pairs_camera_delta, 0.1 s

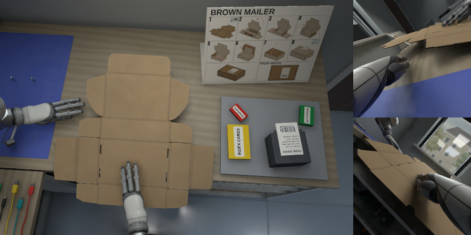R -159 270 1040, -5 -22 97, -20 -95 -23, 36, tips 31 106 98, 28 152 109, 5 166 110, -19 156 106. L -442 13 1097, 32 20 93, -88 42 21, 38, tips 30 -105 101, 29 -152 108, 5 -165 110, -19 -156 106. Base. Camera 1882, 0 -33 -94

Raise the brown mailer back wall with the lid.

R: position x=+1 y=+2 z=+4 rotation rx=-0.7 ry=+0.5 rz=-0.1 grip=+9 thumb thumb_x=-2 thumb_y=-9 thumb_z=+11 index index_x=+1 index_y=+2 index_z=-3 middle middle_x=+0 middle_y=+0 middle_z=+0 | L: position x=+0 y=+0 z=+0 thumb thumb_x=+0 thumb_y=+0 thumb_z=+0 index index_x=+1 index_y=-3 index_z=-5 middle middle_x=+0 middle_y=+0 middle_z=+0 ring ring_x=+0 ring_y=-1 ring_z=+0 | base forward=+0 left=+0 turn_left=+0.0
